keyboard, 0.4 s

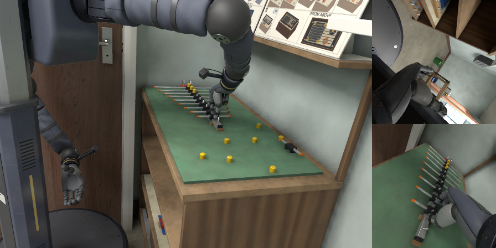R 136 374 1017, 0 100 1, -24 -1 97, 9, tips 16 29 124, 16 61 126, 6 45 63, -10 43 56, -22 42 51. L -333 596 841, 7 -48 -87, -47 -79 40, 96, tips 15 12 123, 21 -106 124, 4 -106 125, -13 -107 122, -28 -104 102. Base. Camera 1217, 3 38 92, 100 -9 0

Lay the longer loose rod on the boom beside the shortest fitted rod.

R> r3 z4 thumb -2 -18 4 index -1 19 5
